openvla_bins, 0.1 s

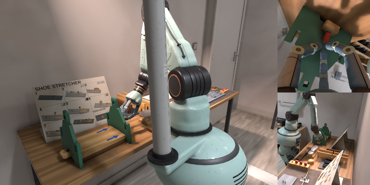R -79 128 943, -50 84 -21, 66 21 -72, 13, tips 0 -14 147, 12 7 146, -13 7 147. Base. Camera 510, -1 -95 -30

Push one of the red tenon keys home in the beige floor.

126 129 127 126 127 131 12 128 133 128 126 126 129 132 126 128 128 128 128
